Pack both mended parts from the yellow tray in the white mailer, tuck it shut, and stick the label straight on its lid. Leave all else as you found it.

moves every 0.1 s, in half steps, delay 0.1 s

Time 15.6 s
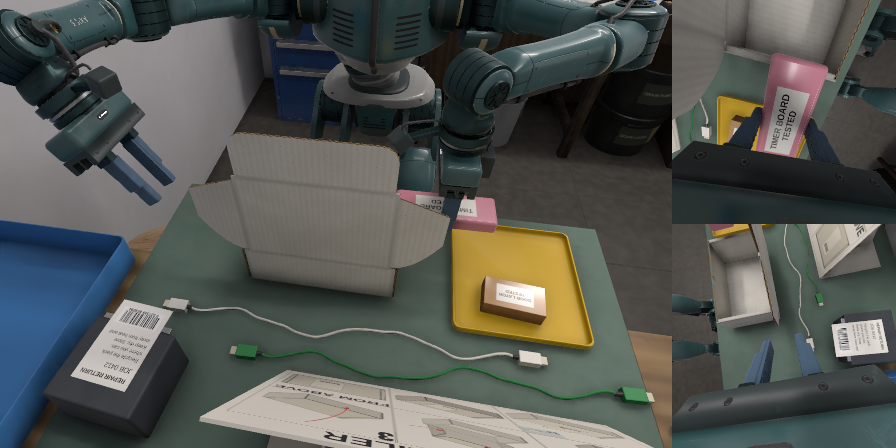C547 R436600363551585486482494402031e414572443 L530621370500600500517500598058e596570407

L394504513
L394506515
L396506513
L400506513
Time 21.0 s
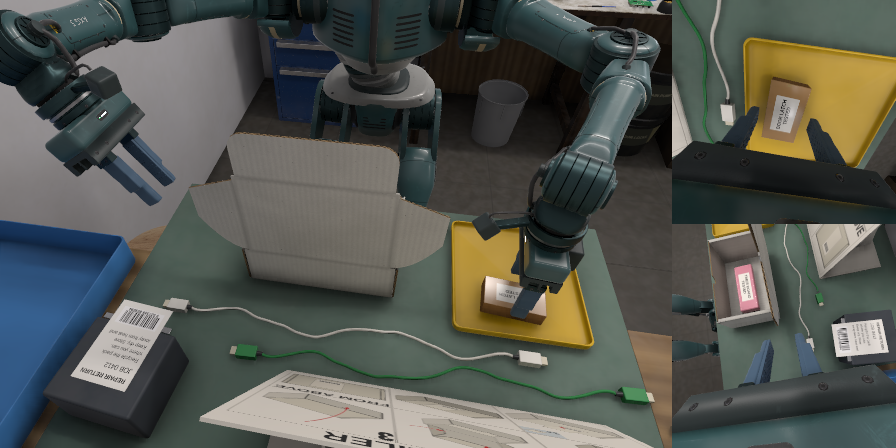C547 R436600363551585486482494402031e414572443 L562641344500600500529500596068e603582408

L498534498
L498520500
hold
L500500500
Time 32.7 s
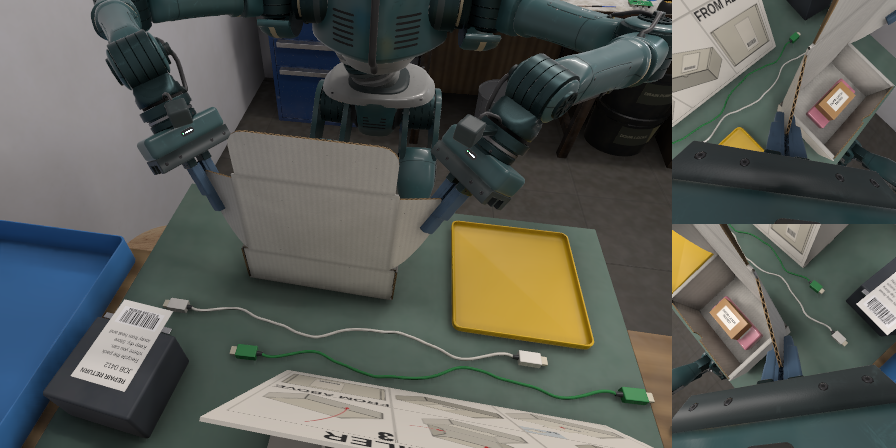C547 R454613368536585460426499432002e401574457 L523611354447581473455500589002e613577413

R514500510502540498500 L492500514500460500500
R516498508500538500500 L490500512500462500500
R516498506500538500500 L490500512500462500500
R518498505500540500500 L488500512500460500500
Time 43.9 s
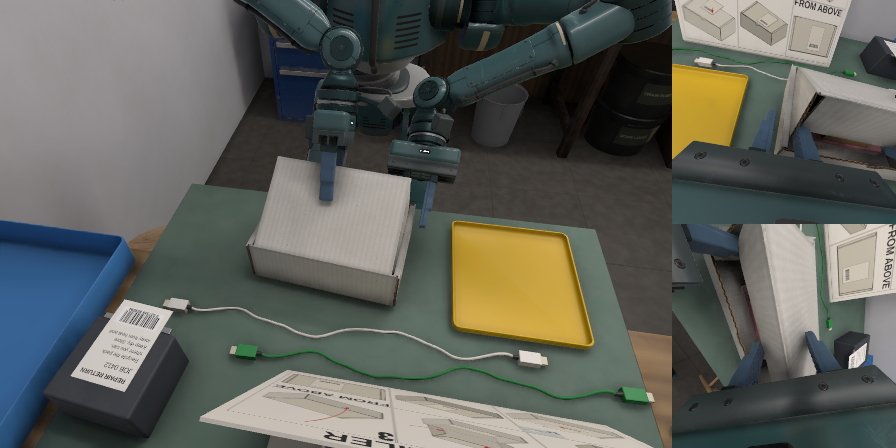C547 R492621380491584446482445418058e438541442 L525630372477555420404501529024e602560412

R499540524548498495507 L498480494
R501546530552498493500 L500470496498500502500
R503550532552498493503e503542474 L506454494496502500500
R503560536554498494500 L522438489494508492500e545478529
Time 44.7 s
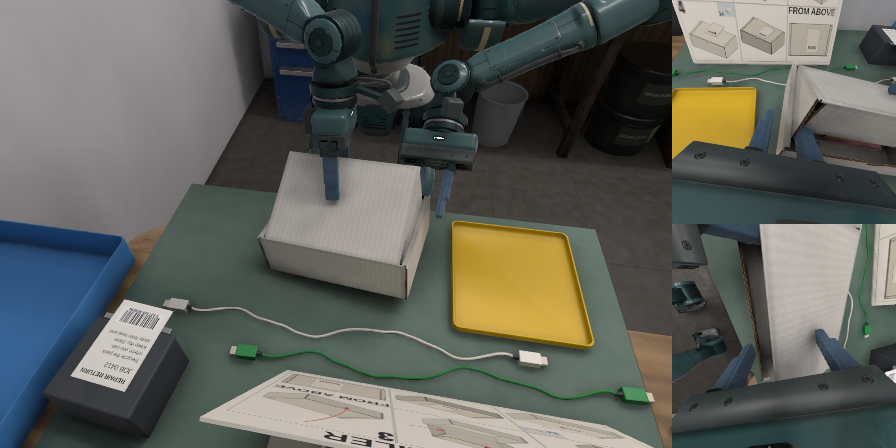C547 R495617384502598478481479404083e436545440 L532621370476557421409516539027e610557417

R498506494498502500504 Le472506485
hold
R504496502504500500500
L498502500
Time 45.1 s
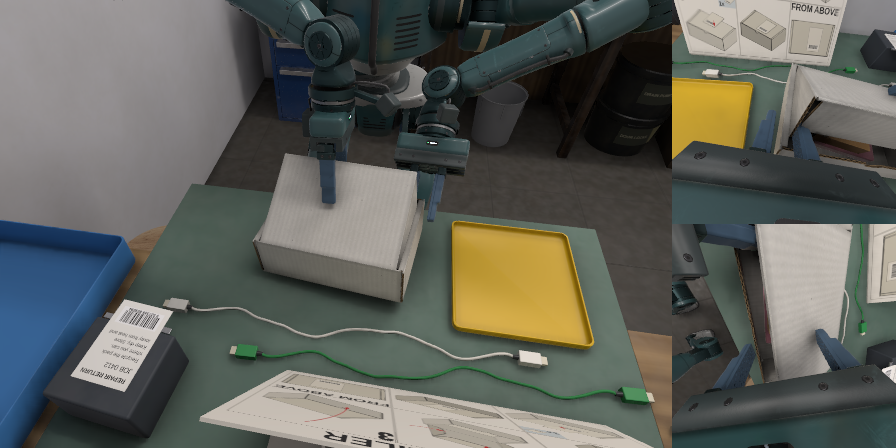C547 R494619383500596474480474406085e436545441 L527625371477556421406508533024e607558415

hold
hold
R506506500492504504495 L502506500500498504500
R510510500484510508500 L504512500500498506500
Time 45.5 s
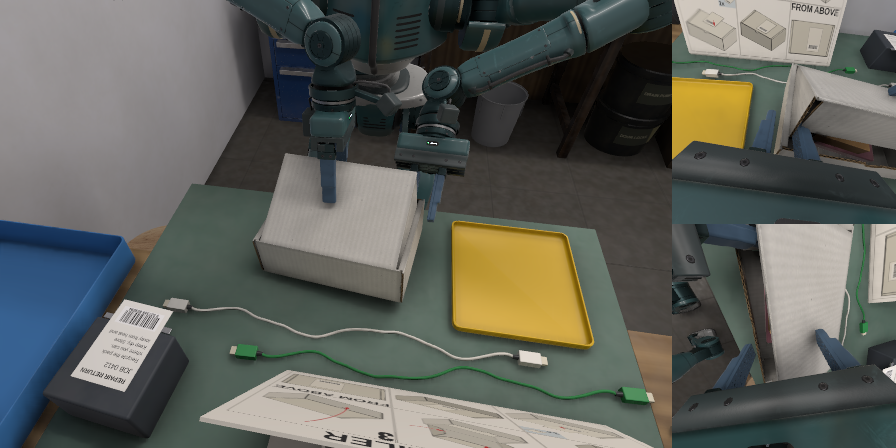C547 R494619383500597474480474406085e437545441 L527626371476556421406507533024e607559414

R514512502482514511495 L506514500500500508500
R514512504482514511500 L504514498500500508500
R514514504482514511495 L504514498500500506500
R512514502482512509500 L504512498500498506500e514528498
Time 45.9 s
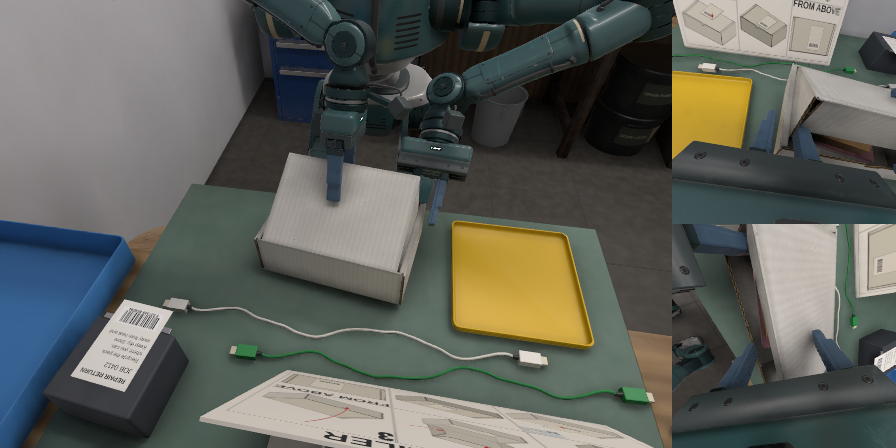C547 R496620383489591461473459413074e445540441 L528629371473556421406502534024e610562415

R508512498488506506495 L502508498
R500506494494502504500
R498502492498500500495
R496500490 L500500498
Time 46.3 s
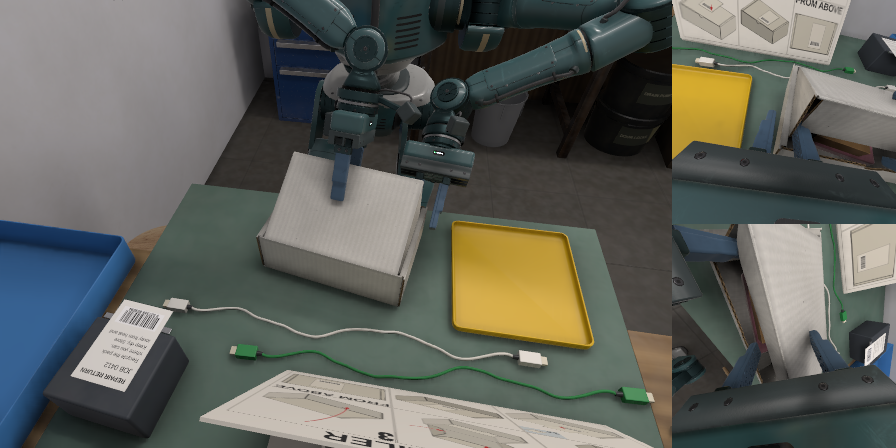C547 R497621382483587453471450418065e449539441 L528630371472555421406499533023e611565415

R498502494502498500495
hold
R500504502502500500495
hold
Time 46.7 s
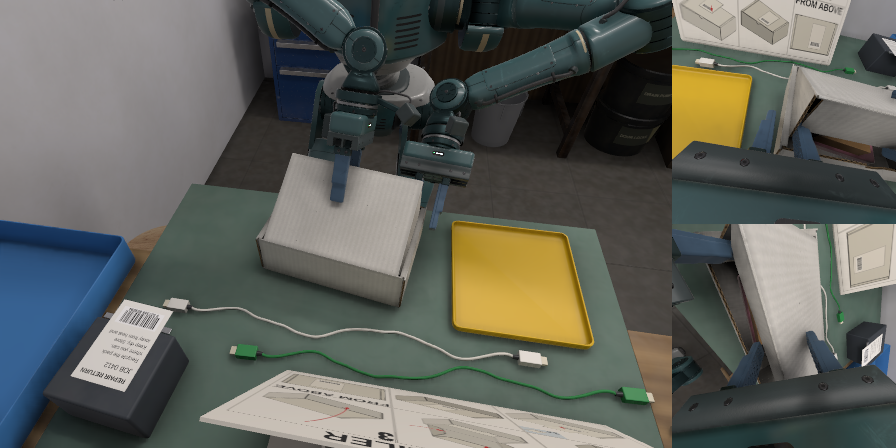C547 R496621380483587453471450418058e449540440 L528630371472555421406500533024e611565414

R500504502502500500496
R500502498
R498500496
R498500496
hold
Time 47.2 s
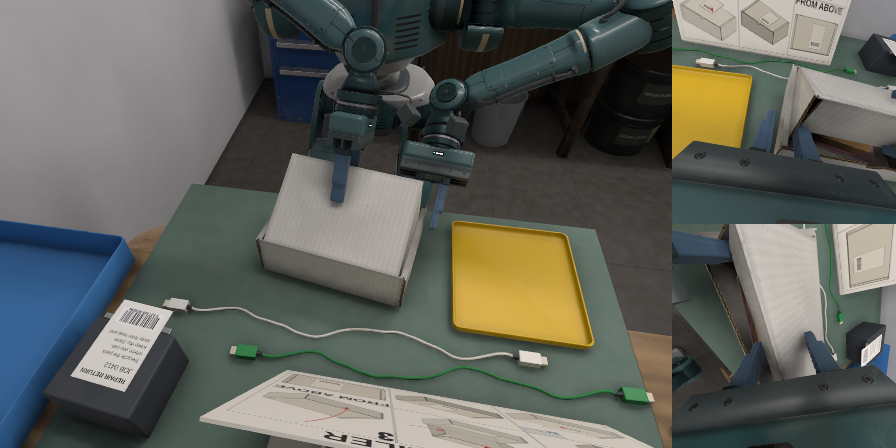C547 R496621380483587454471451418057e449540440 L528630371472555421406500533024e611565414

R498500498 L500500500500500500500
hold
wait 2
L498500502500500500493
L494500504
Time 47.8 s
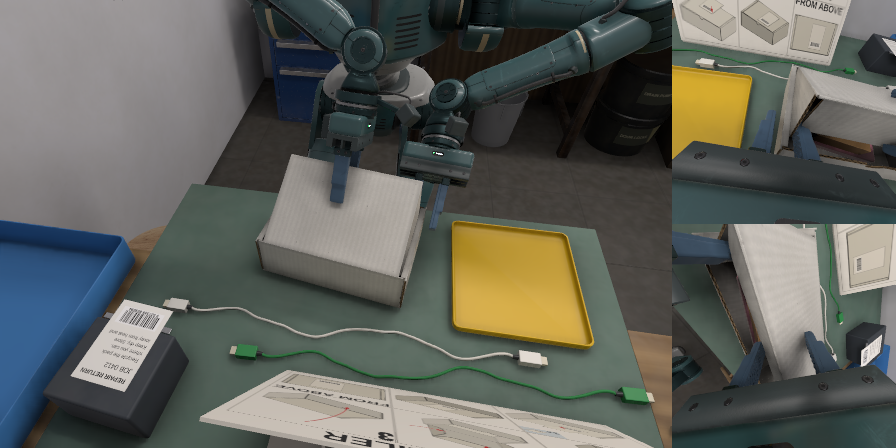C547 R496621380483587454472451418056e449540440 L528630371472555421406500533022e611565414

hold
R498502500500502500506 L498500500500500500493
L500500500
L502500500500498500496
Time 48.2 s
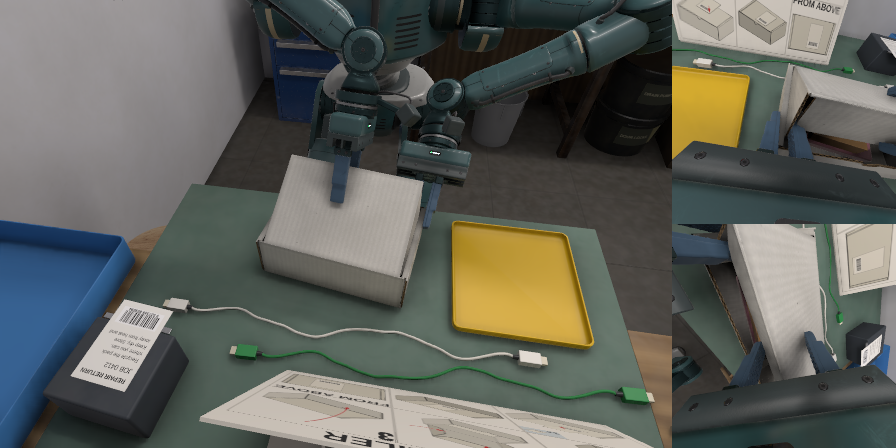C547 R496621379483587454471451418056e449540440 L527630371472555421406500534013e610565414

hold
L502500500500498502496
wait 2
R496500498500500500505
R496498494
hold
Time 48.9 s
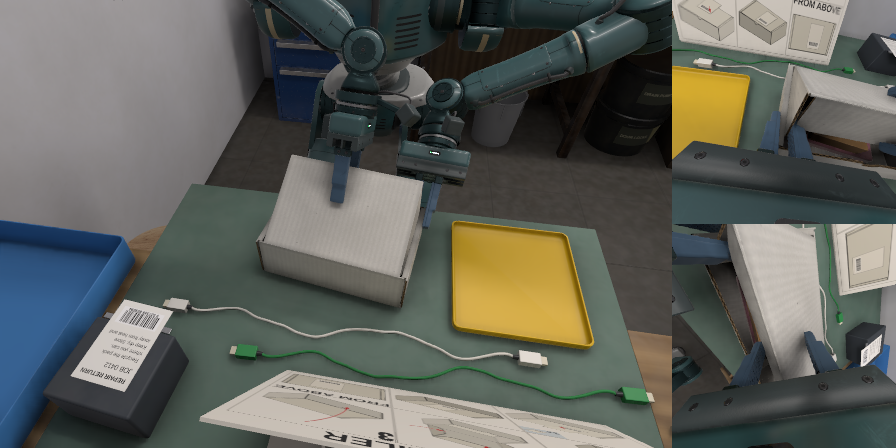C547 R496621379484587453472451418055e448540440 L527630371473555421406500533012e609565414

R496498498502502500505
R496498498500502500505
R496500498500502500505
R498500500500502500505
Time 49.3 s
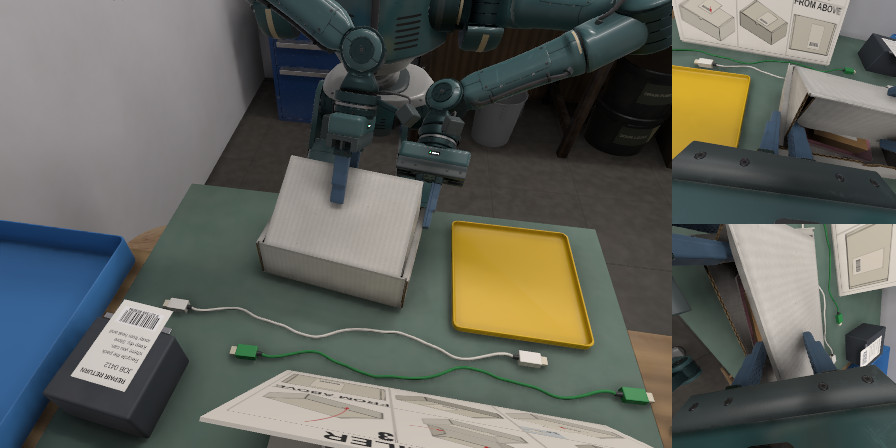C547 R496620379484587454472451418051e448540440 L527630371473555421406500533012e609565414

R498500500502502500505
R498502502502502500505
R498502502500502500505
R500504502500500500510 L502500500500500500510
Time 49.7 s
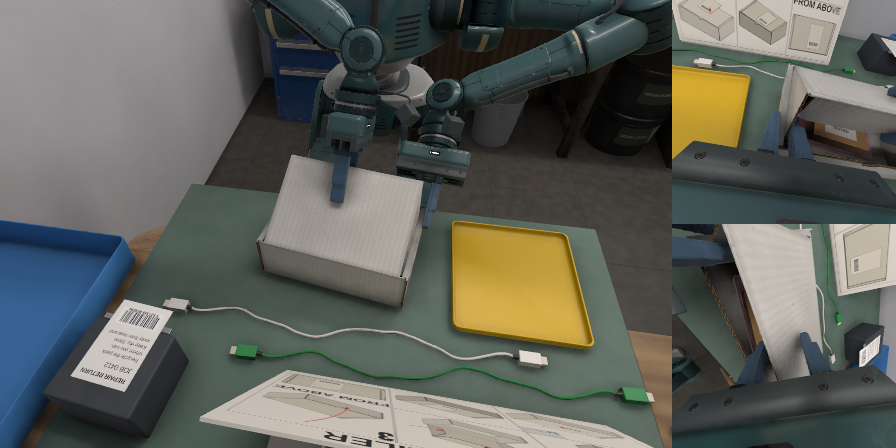C547 R496620378483587453471451418043e448540440 L527630372472554421406500533012e610566414

R500504502502500500503 L502500498500500500505
hold
hold
L500500502
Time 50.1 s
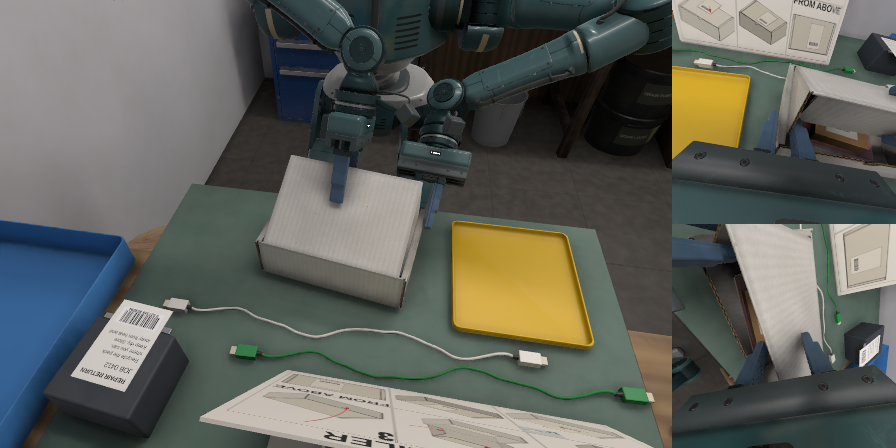C547 R496620378483587454471451418048e448540440 L527630371472554421406500533017e610566414

L504498508
R500500502 L506494516
L509486524
L511478532e512486510
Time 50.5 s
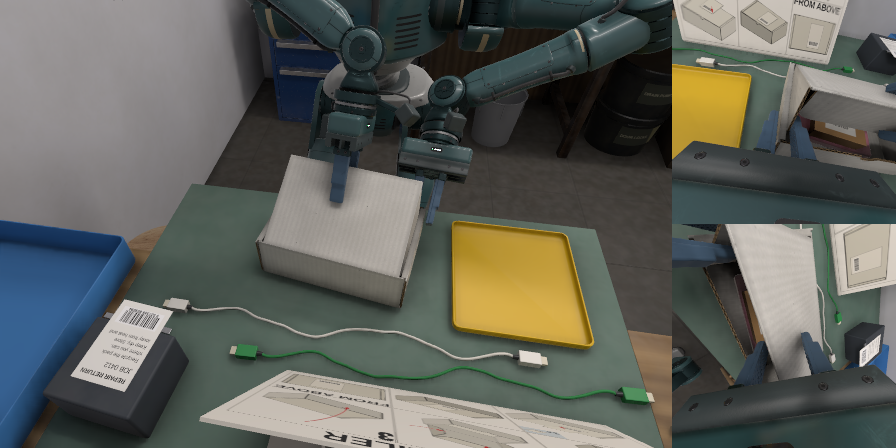C547 R496620379483587454471451418048e448540440 L529629374472554421406500533017e612565415

L515474540e516480514
L515474540e516478516
L509482526e510490510
hold
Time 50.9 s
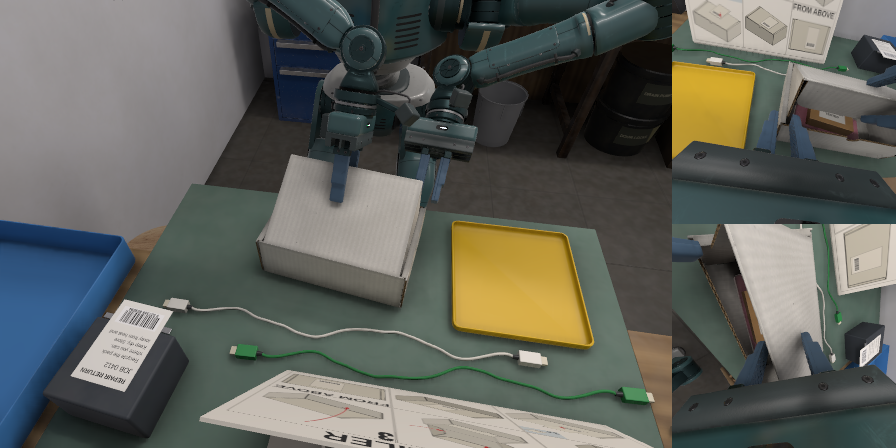C547 R496620379483587454471451418047e448540440 L531624382472554421406500533017e615562418

L500500500
L500502500
L502502498500500500507
L510502492500504502500e528520511
L521502483498510502500e557534526
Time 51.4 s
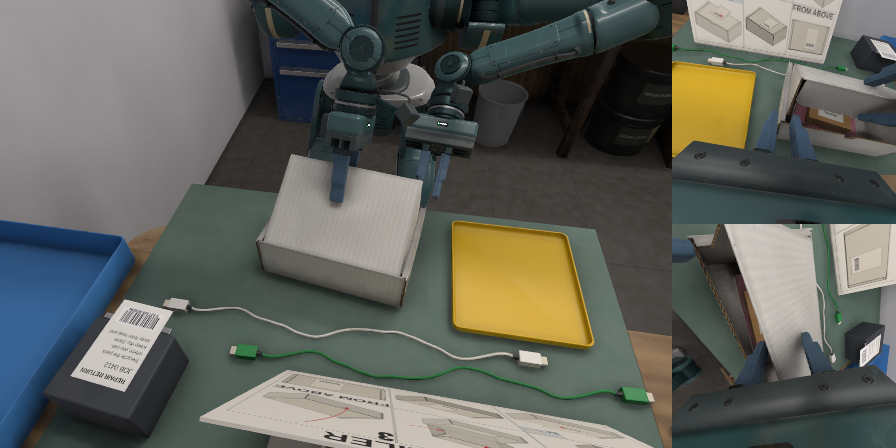C547 R496620379483587454471451418047e448540440 L531624382472554421406500533021e615562418

L525504481498514502500e565542534
L519504479498514502500e555538532
L503502464
L485504452
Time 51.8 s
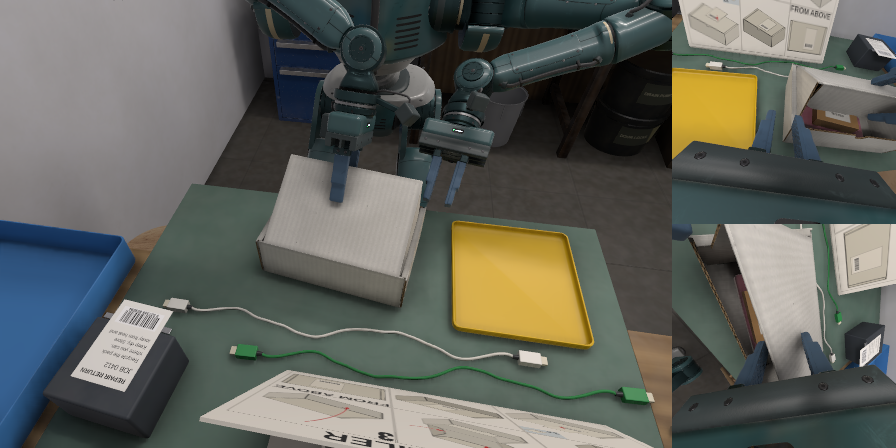C547 R496620379483587454471451418047e448540440 L536624378465553423409499541024e626570423

L475506447
L477510455
L487516472
L492520488
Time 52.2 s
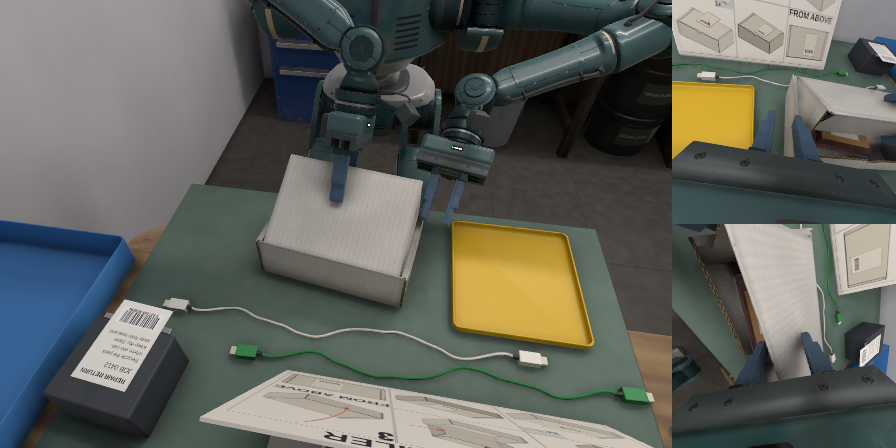C547 R496620379483587454471451418047e448540440 L531626367464553423409499542024e621571419

L498514496
L500514498
hold
hold
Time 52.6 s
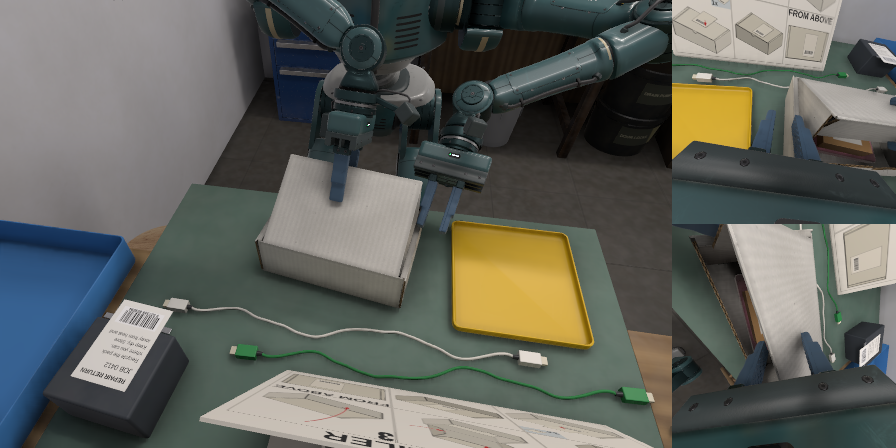C547 R496620379483587454471451418047e448540440 L531627367463552423409499542024e621572419

R506510508502500500505
R509516518502500500506
R510520516498500502500
R506518510494498502500
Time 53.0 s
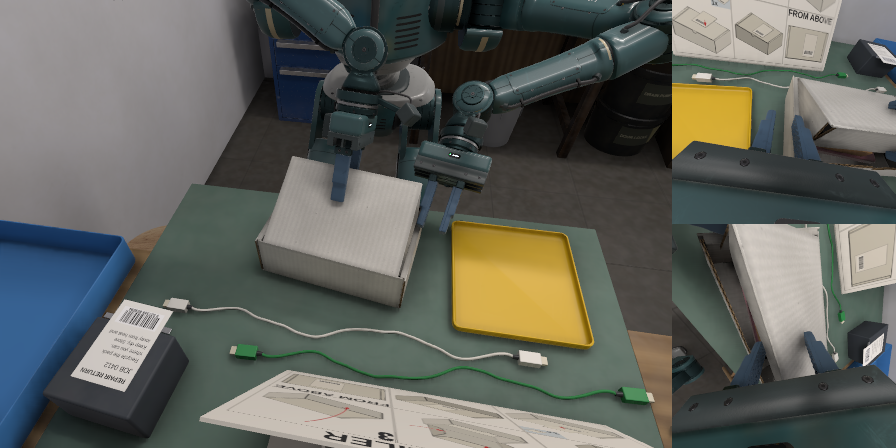C547 R497622381483587454471451418055e449540440 L531627367463552423409499542024e621572419

R504510506502498498500
R504504506516498492507
R504504506528500491500
R504508510532500489512 L500510498
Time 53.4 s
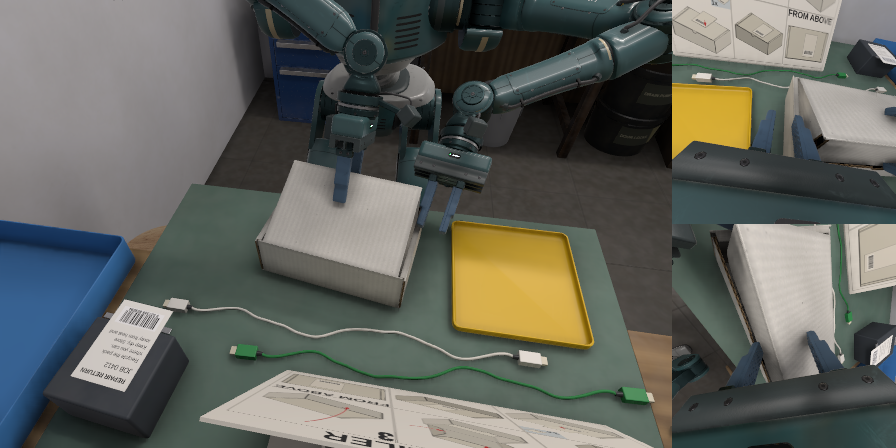C547 R498623383486591461470458414063e447542439 L531627367463552423409499542024e621572419

R506514516534500487500 L502498498502502496500e500486502
R506514516536500487508 L508484496500504494500e502476508
R504514516536500489500 L524466489496508486500e521472523
R504516514534500489500 L540454483493514478500e537480535
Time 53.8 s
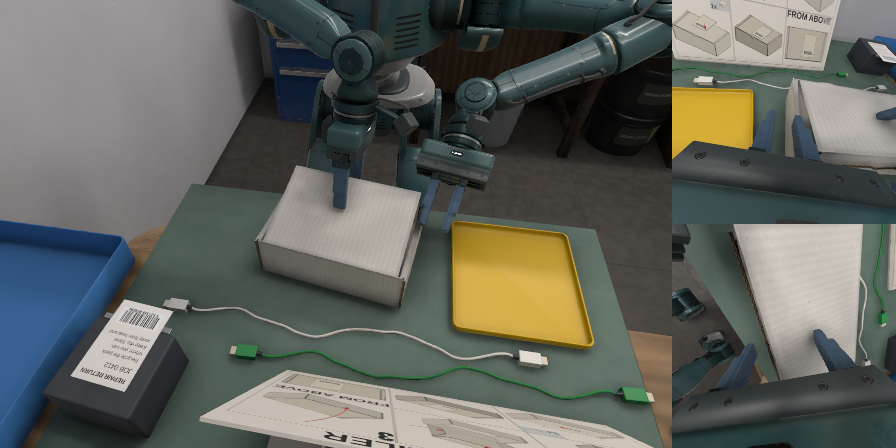C547 R499625386494599485467483407080e444548436 L533624366463553424411503545024e623569421

R502518510530500489500 L555454476493518474500e545480545
R502516506524500491500 L559460472493520472500e543488545
R500518502 L549472475493518472500e535500535
R500520502 L534484483493516476500e521500523
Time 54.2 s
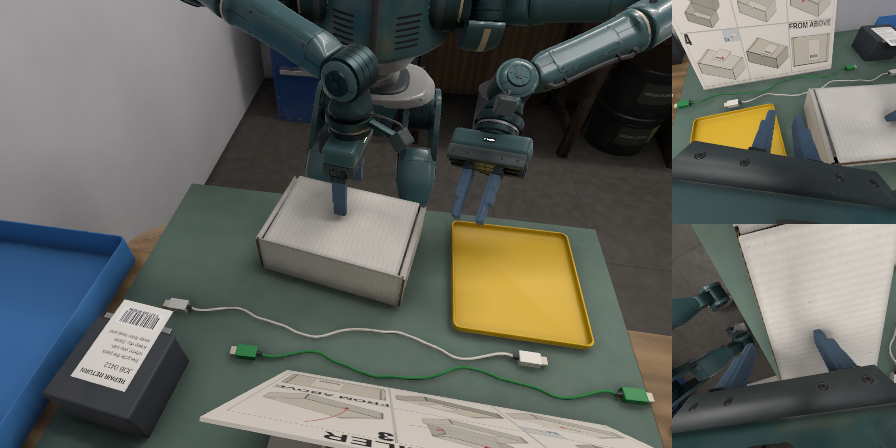C547 R499628387500600500467500406080e443554433 L544615360464556426420523556024e632567430

R500516502502500500500 L518492493494510486500
L506498496498504494500
hold
hold
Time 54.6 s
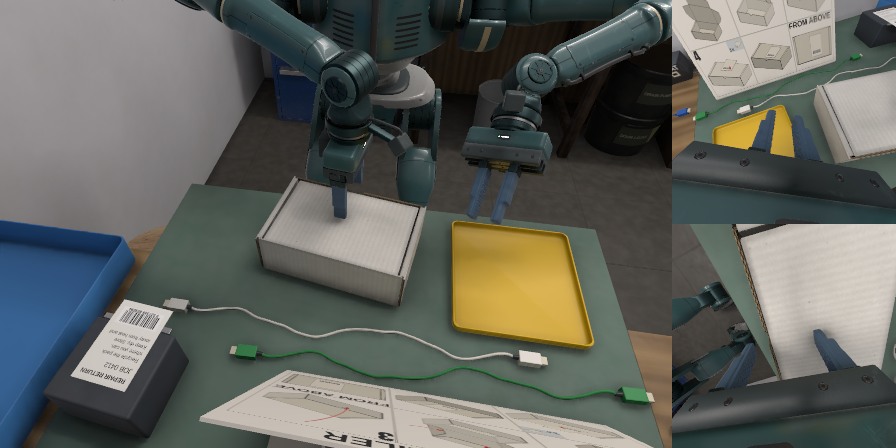C547 R499629387500600500467500406080e443555433 L547614359464557426425529559024e633566431

hold
hold
hold
L500502500
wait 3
R498474500 L492502498506512490497
R494440498500500500497 L484502496513522480500e486484490
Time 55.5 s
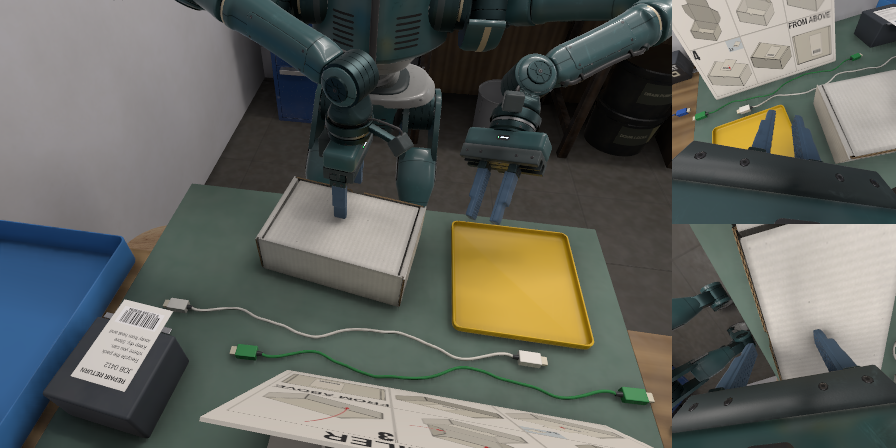C547 R499629388500600500467500406080e443554433 L546615360464558427425529560023e632565431

R468430483488500504500 L480500495515528476500
R441446468478498507495 L482502497515528476496
R419470458470498511500 L482502497515528476500
R413486454466498511496e455476535 L482502497515528476497
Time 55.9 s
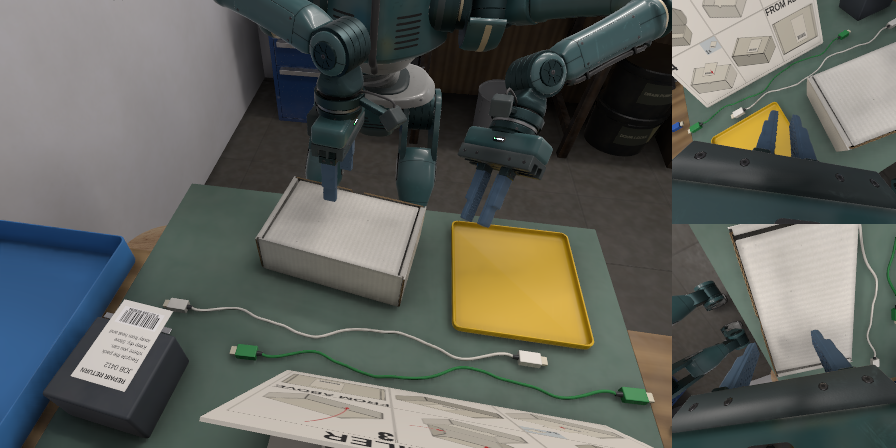C547 R491616383497599489468489406073e437548439 L543615359462571441444533576017e627560428

R413494454464498511500 L484502498515528476500
R411494453464498511496 L484500498515528476500
R411496453464498511500 L484502498515528476500
R413496454466498513497 L484502498515528478495
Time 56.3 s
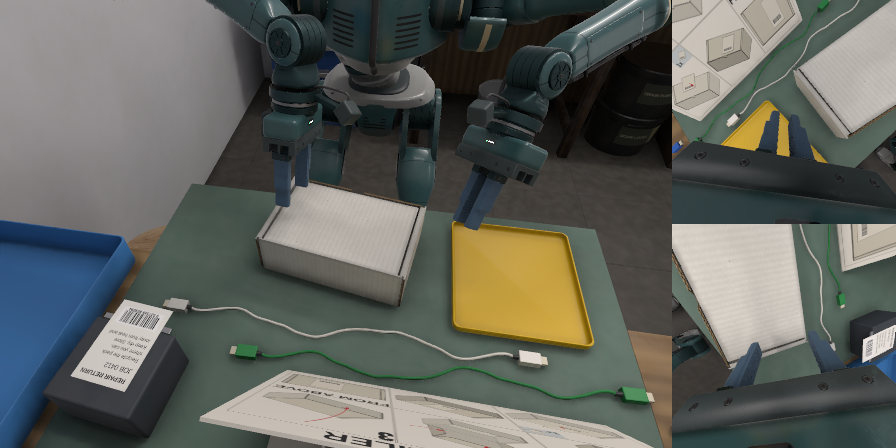C547 R475615374490594467470466411065e430545444 L540615358464581455463532587014e621557424

R415494454466498513500e453510527 L486502498515528476500
R413492456464498511496e447522525 L486500498515528476500
R411492455464498511500e441536524 L486500498515528476500
R413492456464498511497e445544522 L486500498515526476500
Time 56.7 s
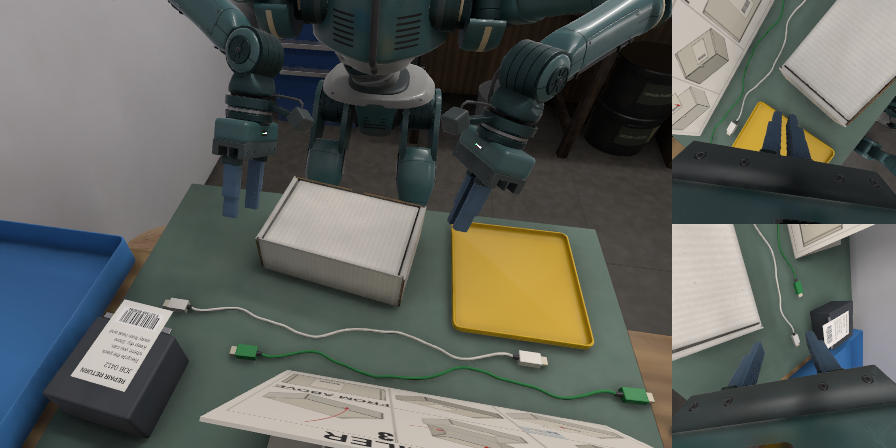C547 R454614364483579442476439424058e416549451 L536615357472592473490525596009e610556417

R415494454464498511500e451546521 L488500498515526476500
R421500454464498511500e456556515 L488500498513528476503
R434518446464498513500e468564501 L488498496513528478503
R450538443466498511500 L488498496515528476489
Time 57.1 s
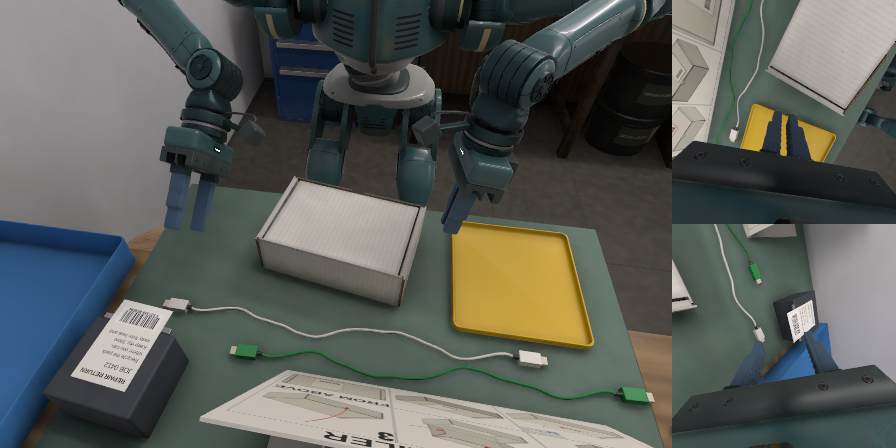C547 R439613355479563425482422440055e409557454 L534615357482597486510516598011e601555414

R469544447474498509500 L490500496515526476500
R483536460480498507500 L490498496513524478500
R493520478488500504500 L494498498508516486500
hold
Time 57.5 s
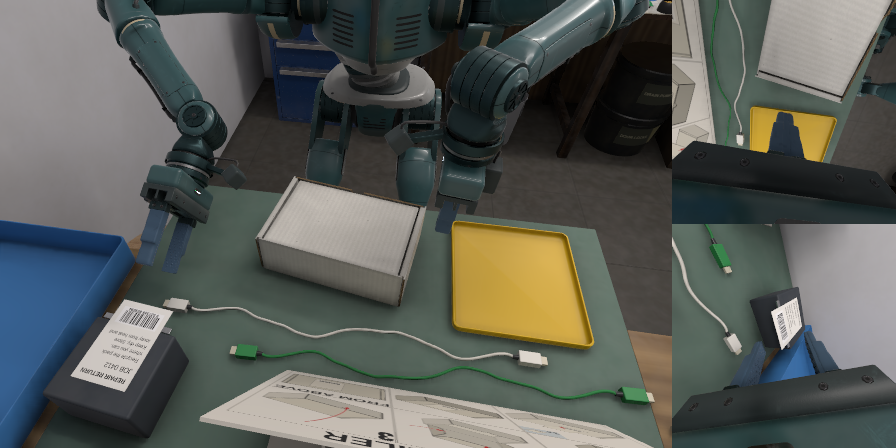C547 R431622344476544414489410457055e407571450 L531615356498600499532501595000e586557409

L500500500
hold
hold
hold
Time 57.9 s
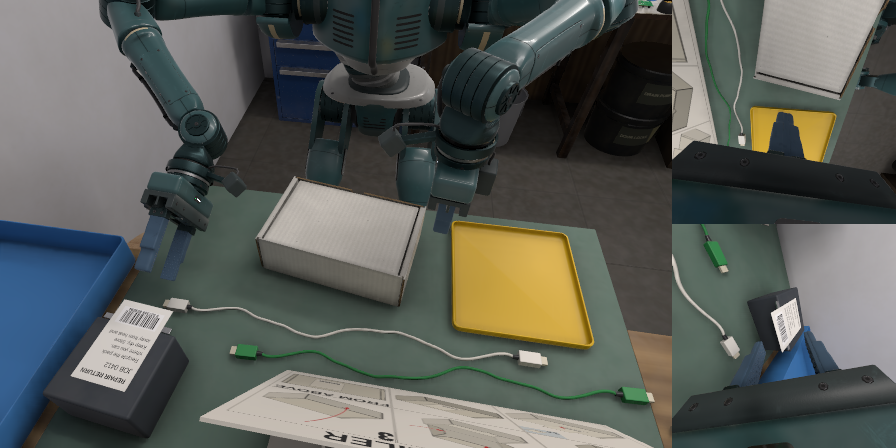C547 R431622344476543413489410458055e407571450 L531615356499600500533500594000e585557409

R502500500
hold
hold
hold
R495520482
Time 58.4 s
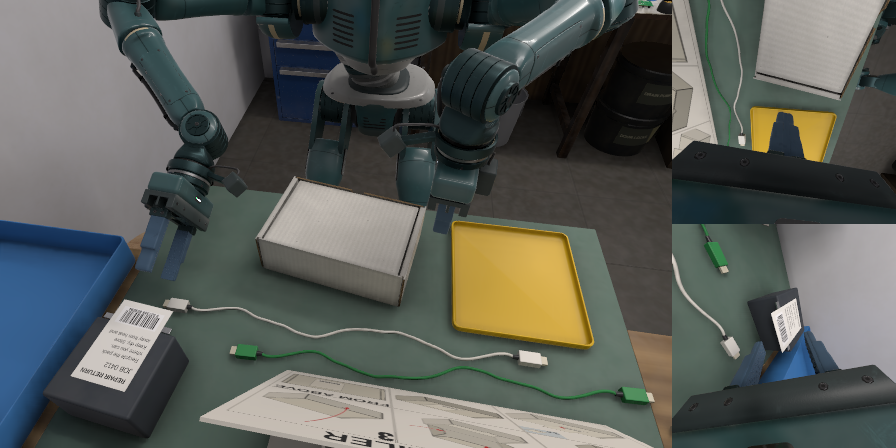C547 R431622344476543413489410458055e407571450 L531615356499600500533500594000e585557409

R487536464
R483534456
R487518458
R489506462
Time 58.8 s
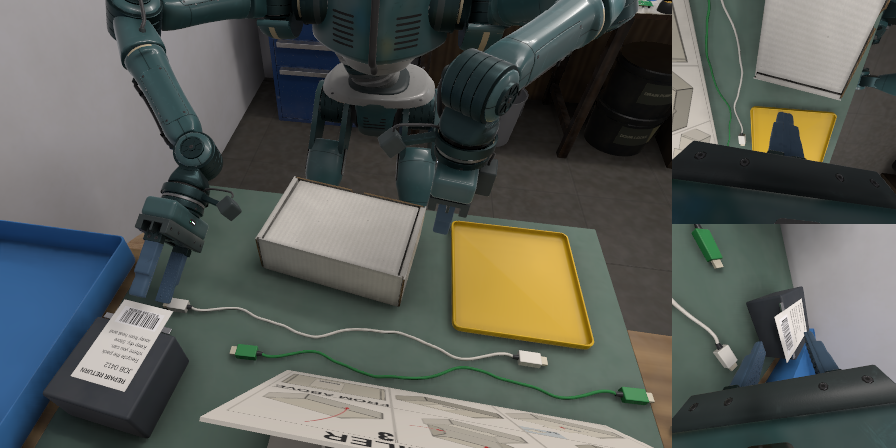C547 R428628335476544413489410458055e411575445 L531615356499600500533500594000e585557409

R491502466e523502479
R495500480
hold
hold
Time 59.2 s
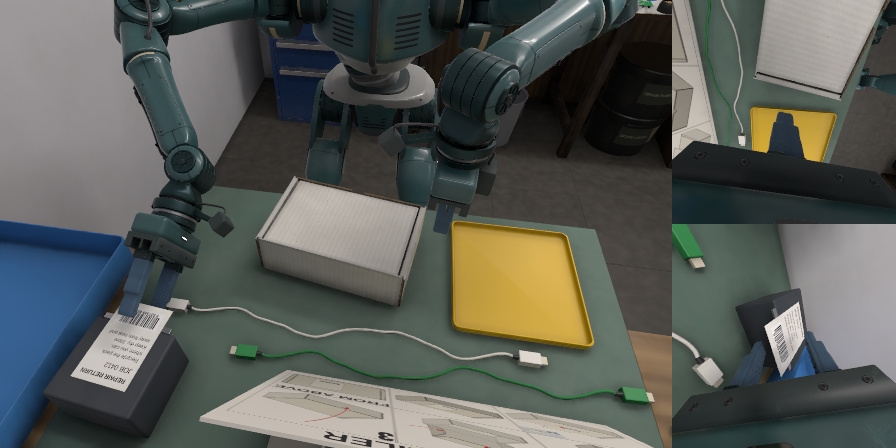C547 R427628331476544413489410458055e414576442 L531615356499600500533501594000e585556409

R498500500500500500460
R498500500500500500460
R500500500500500500460
R500500500500500500460
R500500500500500500462
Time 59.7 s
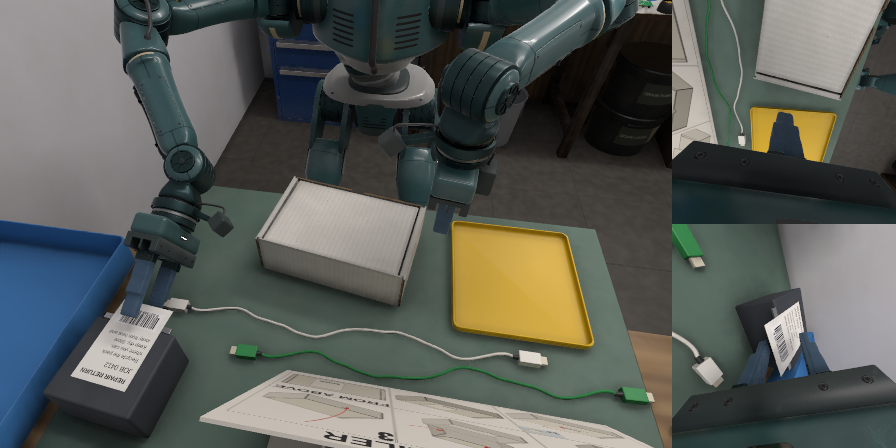C547 R427628331476543413489410458033e414576442 L531615356499600500533500594000e585557409

hold
hold
hold
hold
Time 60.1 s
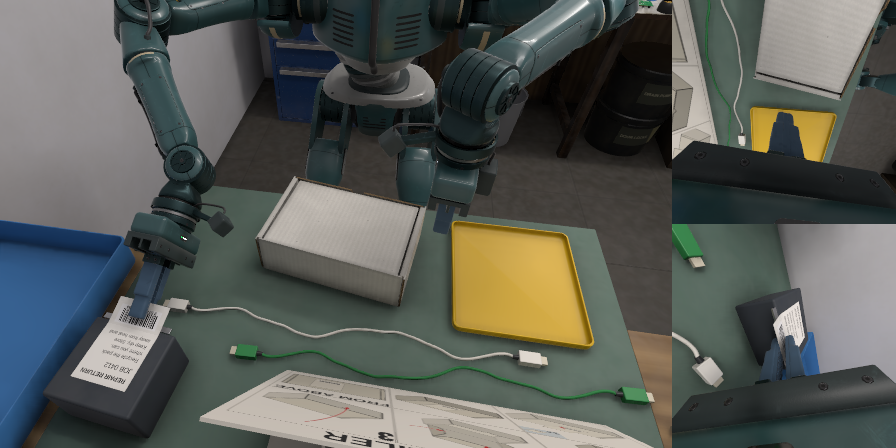C547 R427628330476543413489410458001e414576442 L531615356499600500533500594000e585556409

hold
hold
hold
R502488506
R504466512
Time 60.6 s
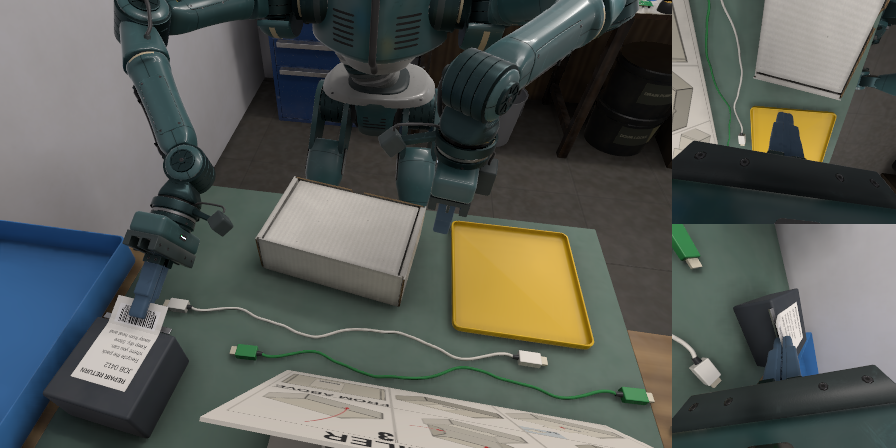C547 R427627330476543413489410458000e414575442 L531615356499600500533500594000e585557409

R507436524
R513422534
R529424547e485446532
R548436555e491450528
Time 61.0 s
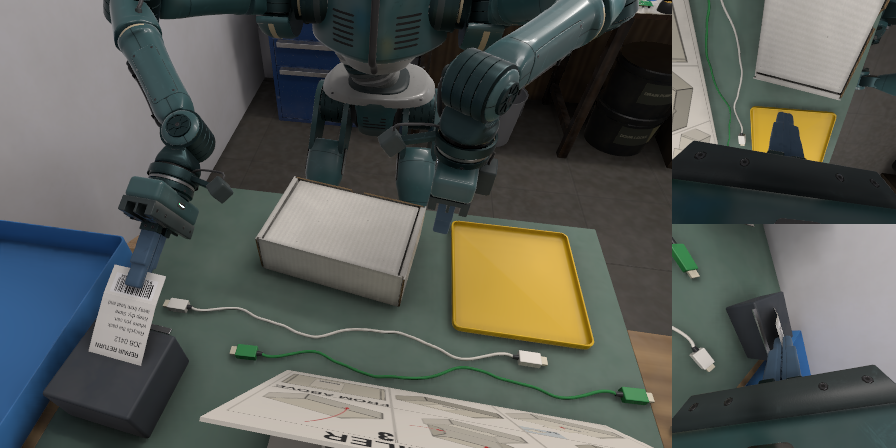C547 R429615336476543413489410458000e411569446 L531615356499600500533500594000e585557409

R572460558500502500500e502466512
R590486557500504500500e516478492
R601502553e529484479
R603506551500504500500
